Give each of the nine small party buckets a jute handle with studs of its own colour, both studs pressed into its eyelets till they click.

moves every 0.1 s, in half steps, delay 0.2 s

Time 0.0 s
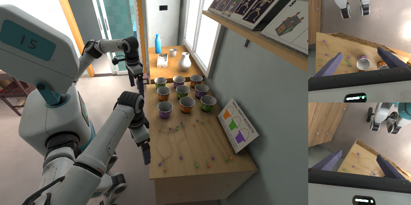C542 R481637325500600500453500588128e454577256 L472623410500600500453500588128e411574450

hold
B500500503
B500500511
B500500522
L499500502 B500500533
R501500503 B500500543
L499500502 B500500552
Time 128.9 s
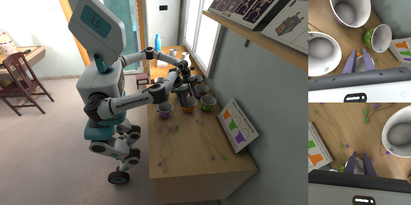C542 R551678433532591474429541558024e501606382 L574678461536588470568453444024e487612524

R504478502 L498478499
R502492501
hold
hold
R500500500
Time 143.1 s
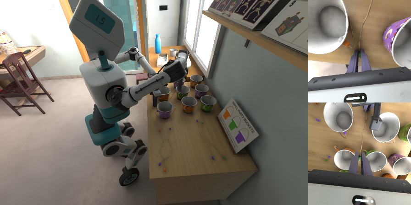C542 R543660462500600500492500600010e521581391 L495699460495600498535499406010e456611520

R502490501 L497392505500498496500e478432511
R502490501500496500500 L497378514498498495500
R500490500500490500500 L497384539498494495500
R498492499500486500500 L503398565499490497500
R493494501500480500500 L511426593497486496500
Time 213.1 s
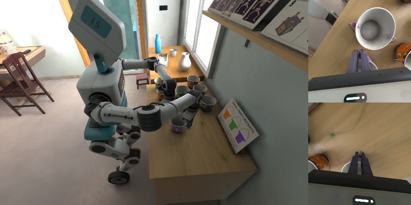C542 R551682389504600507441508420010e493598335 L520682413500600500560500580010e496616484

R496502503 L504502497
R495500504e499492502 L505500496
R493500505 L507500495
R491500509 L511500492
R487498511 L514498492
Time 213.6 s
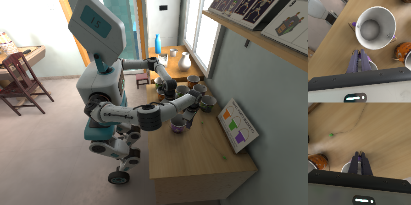C542 R551682389505600507440508420010e493598335 L520682412499600500560500580010e496616483

R484498512 L515498490
R484498512 L515498490
L512496491
R487502511504498505500
R491504509 L506498497
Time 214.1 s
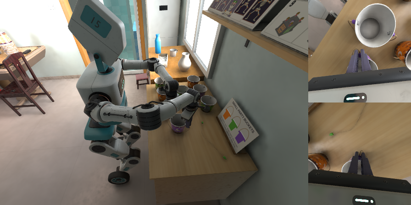C542 R550681390506600506440508420010e493597335 L521682411498600501560500580010e496616481

R495504504 L502498501
R498502504 L502498501
hold
L501500498
hold
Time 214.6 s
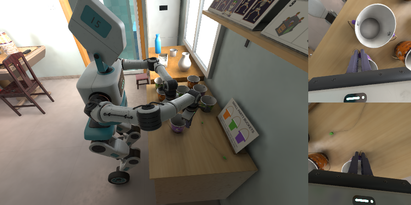C542 R550682390504600507441509420010e493597335 L521682411500600500560500580010e496616482

R497502501500500500514
hold
R499500502
hold
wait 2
R501498498
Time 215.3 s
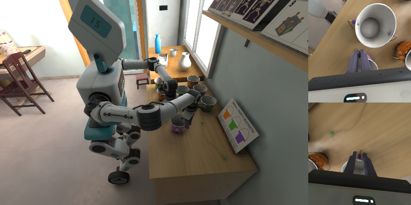C542 R549682390504600507441508420024e493597335 L521682411500600500560500580010e496616482

R502490488
R505476473
R505460457
R501448448 L500498500
R499458456 L500486500
R499474472 L501468503
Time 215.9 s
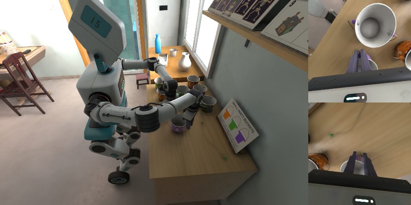C542 R550677384504600507441509420024e491596332 L521682411500600500560500580010e496616482

R500490487 L502440508500496500500
L506414519502490501500
R500500500 L510400544502478501500
L515400572500466500500
L522422601500452500500
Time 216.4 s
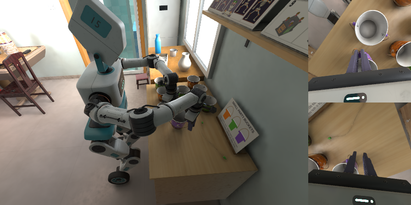C542 R550670377504600508441509420024e488594327 L522669413500600500557500582010e495610483

L528450620501442503500
L530476628501438503500e477472597
L531492631502436501500e470476597
L531498631500434500500e469492590
L533500632500434500500
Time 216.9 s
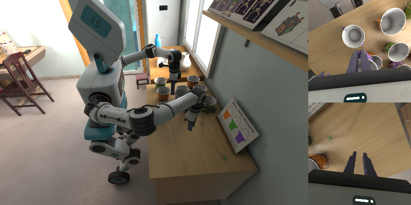C542 R550670378504600508441509420024e488594328 L528651442500600500512500599010e491599505

L533500632502436501500
L531500631502436501500
L531502631503436499500
L532504629503436499500
L527516617500442500500
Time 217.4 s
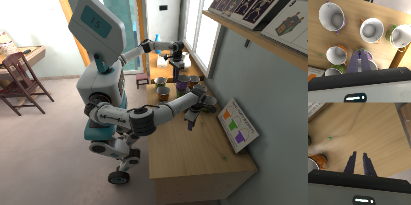C542 R550670378504600508441509420024e488594328 L537651479500600499451500587010e482600528

L523532599500452500500
L518550571503466499500
L511566542503480499500
L506580519503490499500
L502586505e493530512
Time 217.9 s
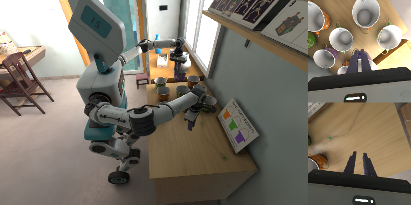C542 R550670378504600507441509420024e488594328 L544658508499600499415500553010e476604538

L500578500e495524509
L499562497
L499540497
L500524500498500499514
hold
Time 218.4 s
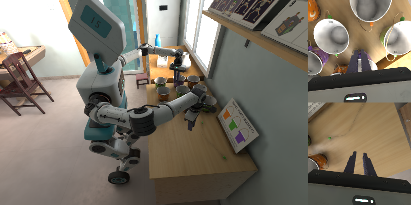C542 R550670378504600507441509420024e488594328 L544679510500600500413499549010e476612540

hold
L500500500
hold
hold
hold
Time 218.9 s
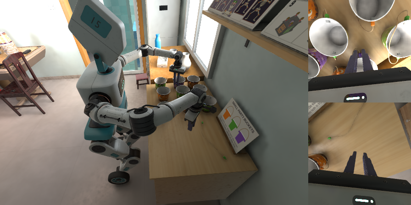C542 R550670378504600507441509420024e488594328 L544682510500600500413500549024e475614541

hold
L499488497
L499474497
L501456498
L502446501
L502452501
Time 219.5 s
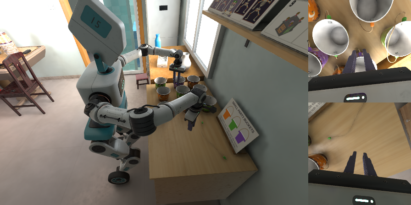C542 R550670378504600507441509420024e488594328 L544678510500600500413500549024e475613540

L500468500
L499486502
hold
L500500500
hold
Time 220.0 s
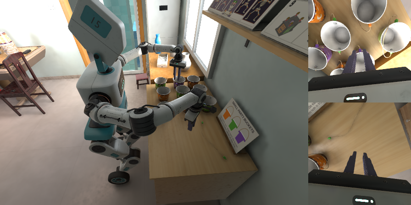C542 R550670378504600507441509420024e488594328 L544669510500600500413500549024e475609540

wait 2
B500500496
B500500486
B500500472
R499500497 L501500498 B500500459
L502500496 B500500447
R499500497 B500500438
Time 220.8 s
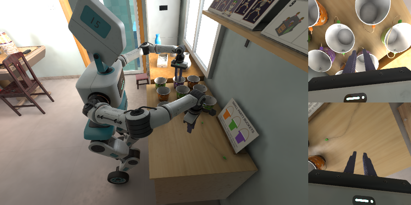C542 R548670372505600507437508423024e483594324 L548669505500600500415500552024e480609537

B500500432
R499500497 B500500430
L500500500 B500500430
B500500434
B500500440
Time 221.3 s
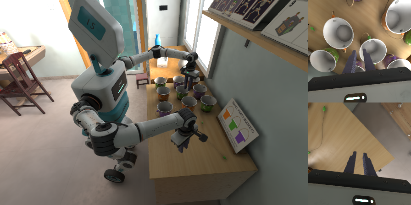C542 R530670339506600506420509440024e456594309 L563669469500600500430500571024e505609516

B500500450
R501500503 B500500462
L501500503 B500500475
B500500489
R504500502 L500500504
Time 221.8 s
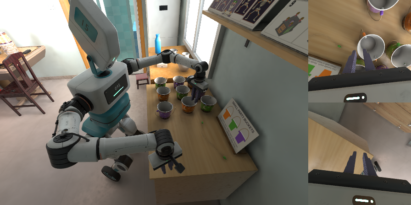C542 R509670316508600505410509458024e430594302 L568669435500600500447500585024e522609494

hold
L500500500
R498500499
hold
hold
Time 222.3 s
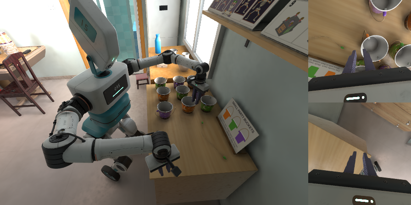C542 R507670314507600504409509460024e428594302 L568669433500600500448500586024e523609492

hold
R488500500500492500500 L510500510498494499500
R473500499497480501500 L523500524497488496504
R451500498495464502500 L543500546495478493500
R428500499495448502503 L560500565491468491507
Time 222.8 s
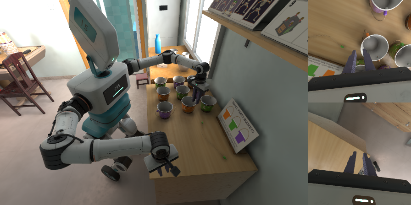C542 R505670314507600504411508456024e427594301 L570669434501600499446501584024e523609493

R404500500495430504500 L567500573490462490500
R388500501494418506505 L566502570490464490500
R380500499494414506500 L549512552490474493500
R378500498496412507500e402522483 L530518532494484494500
R380500499496410507500e403528490 L515512515
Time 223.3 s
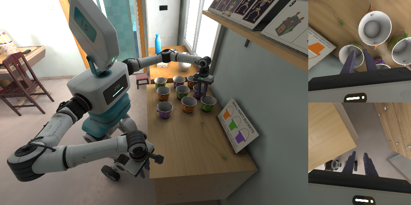C542 R481670314503600501453503412029e409596295 L586670452510599492424513563031e520611502

R382500499497414510503e403536495 L504504505501498498500
R396500498500426509500
R417500498500440509500 L498500499
R444500499499458506500
R466500500500474504500
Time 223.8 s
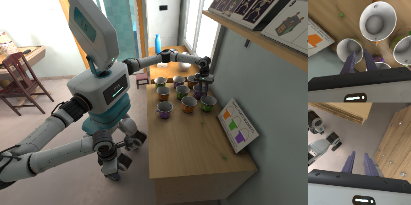C542 R450670314498600499529499404032e382606292 L589672455512599491421515559031e519612504

R482500499500488504500
hold
hold
hold
L501508503
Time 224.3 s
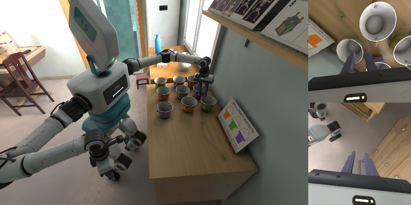C542 R443670313496600497546499411032e375610293 L589672455512599491421515559031e519612504

L501520507
L500534509
L501542507500498500500
L500536504
L499524502500500500469
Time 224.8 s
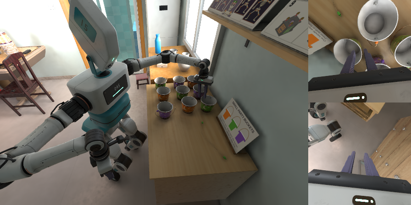C542 R443670313495600497545500411032e375610293 L589677456512599491421515559031e519614505

hold
L500504500
hold
hold
hold
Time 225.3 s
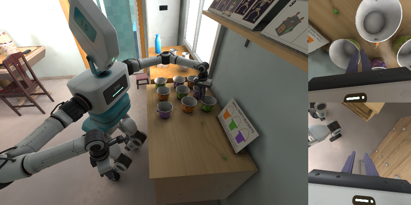C542 R443670313495600497545500411032e375610293 L588682457512599492420515559002e519616506

L501496498
L501484498
L500466500
L499436502
L498408499
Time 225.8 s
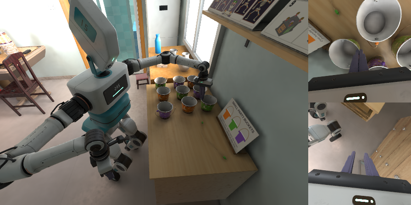C542 R443670313495600497545500411032e375610293 L589680456512599492420515559001e519615506

L492396493500506500500
L482400488500512500500e499458490
L460426469500528500500e493464501
L435454451500546500500
L414480437500560500500
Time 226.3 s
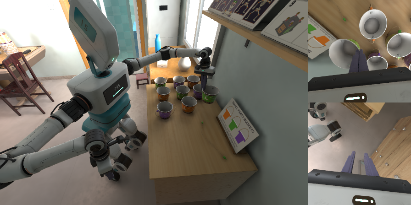C542 R443670313495600497545500411032e375610293 L586655454512599490425515564001e519606504

L395498425501572503500
L389514419501578503500
L388528416499578502500
L387546416499578502500
L385566415499578502500
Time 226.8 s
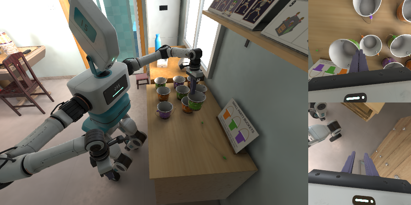C542 R443670313495600497545500411032e375610293 L559652434504599486479515597001e518605506

L385582415499578502500e518526458
L389592419501578503500e520528447
R500502500 L400584425499570502500e519530435
L413566434499560502500e516530438
L438544455499542502500e510522453
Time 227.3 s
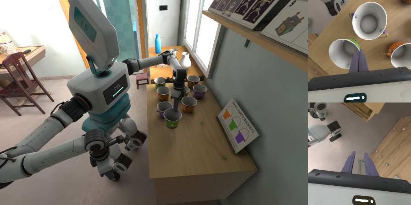C542 R443670313495600497545500411032e375610293 L528673412493599488550514585001e522611496

L464528474499524502531e505514471
L484512487497512501500e501506489
hold
L499500502
hold
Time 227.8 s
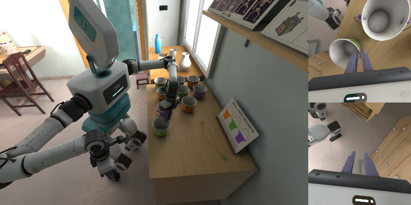C542 R443670313495600497545500411032e375610293 L516682403489599490573515567016e525616484

hold
hold
L501486498
L504472500502496501500
L515456501503486499500
L530448500504472500500
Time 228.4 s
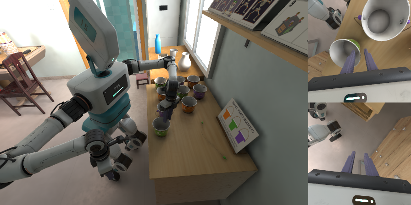C542 R443670313495600497545500411032e375610293 L516681403489599490572515567032e525616485

L551460503506450501500
L568480505509432500500
L584494505512418500500
L593498505510410499500e500482479
L597500505508406498500
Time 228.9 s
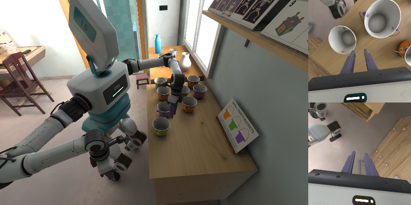C542 R443670313495600497545500411032e375610293 L527670403492599491543511590032e524610484

L598502508507404495500
L596508507506406494500
L597516505504406493500
L597540505504406493500
L596564504502408492500
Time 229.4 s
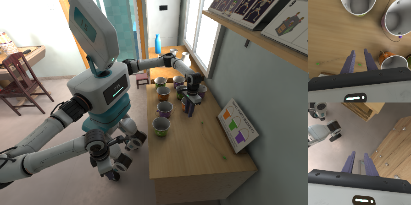C542 R443670313495600497545500411032e375610293 L554671405500600496455503589032e524608477

L584580505500418491500
L571582504499432490500
L549564502499454493500
L530542500498472495500
L514520499
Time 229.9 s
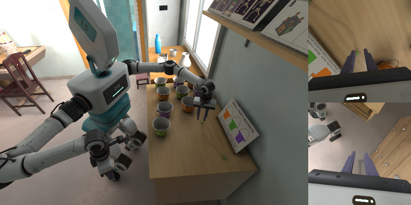C542 R443670313495600497545500411032e375610293 L576685407506600500406505534032e524616463

L504506500499498497500
hold
hold
L500506500500500500497
L501514503500500500492
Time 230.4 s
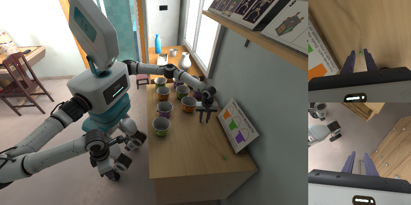C542 R443670313495600497545500411032e375610293 L582693407509600501402508516032e523619460

L501526507
L501532510500500500490
L501528507
L501522503
L502512501
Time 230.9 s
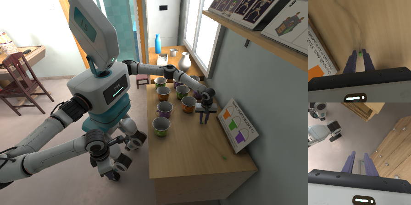C542 R443670313495600497545500411032e375610293 L582697408509600501402508516022e524622461

L500504500500500500478
hold
hold
hold
L498498499
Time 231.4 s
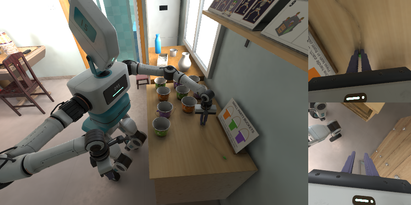C542 R443670313495600497545500411032e375610293 L582701409509600501402508516010e524623461

L485488490500494500500
L468474476500486500500
L439466458499474502500
L411466438498460504500
L388478425498448504500e494474481
L371492419498440504500
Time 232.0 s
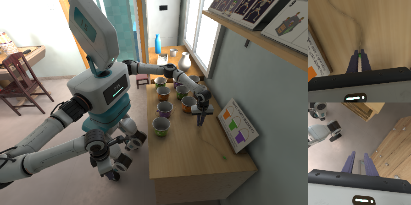C542 R443670313495600497545500411032e375610293 L572695402508600502400508500010e524620462

L366500420497436505500
L369500427497434505500
L374500434498434504500
L378500440499436502500
L381500447501436503500
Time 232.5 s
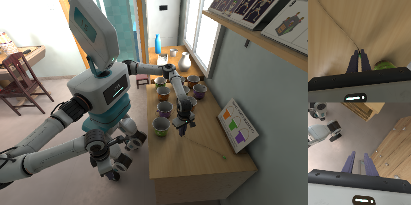C542 R443670313495600497545500411032e375610293 L536693380504600503417505445010e522616453

L384500453500434504500
L389500462501434503500
L391500470501436503500
L396500478501436503500
L399500484502434501500
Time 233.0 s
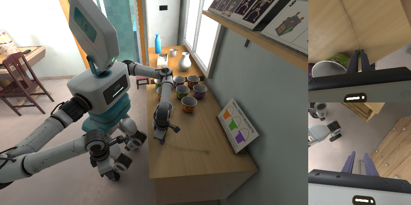C542 R443670313495600497545500411032e375610293 L504693367500600505465505407010e515615438

L403504490504434502500
L409510496504438502500
L421522503504444502500
L437532507504454502500
L458530507502468501500
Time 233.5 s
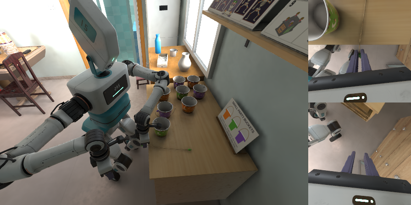C542 R443670313495600497545500411032e375610293 L477695364496600506524507403010e509615429

L475522504502480501522
L487510502
L497502501500498500500
hold
hold
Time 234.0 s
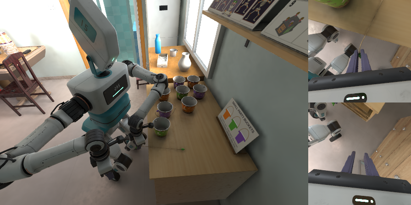C542 R443670313495600497545500411032e375610293 L468701365494600506545509411010e507618426

L500500500
hold
hold
hold
hold
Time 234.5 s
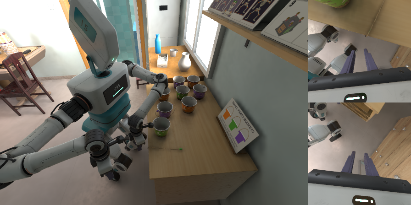C542 R443670313495600497545500411032e375610293 L468701365494600506545508411032e507618426

hold
hold
L507486499500510500500
L514474499497522501500
L527466496496542503500
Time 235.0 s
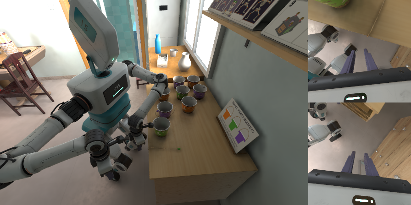C542 R443670313495600497545500411032e375610293 L468700365494600506544508411032e507618426

L540466494496562503500
L552478492495578502500
R502500501 L559494491495590502500
R507500513 L561500492495596502500
R512500527 L562500491495598502500
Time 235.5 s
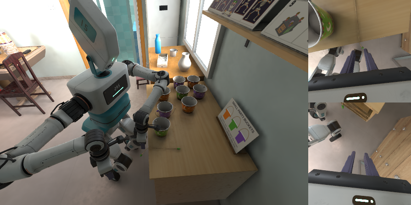C542 R443670313495600497545500411032e375610293 L479693364495600505490505401032e509615429

R524500552 L562500491495598502500
R539500576e568448496 L561502492496598500500
R549504597 L563502493496598500500
R555514612 L561500492496598500500
R559538618 L562500491496598500500
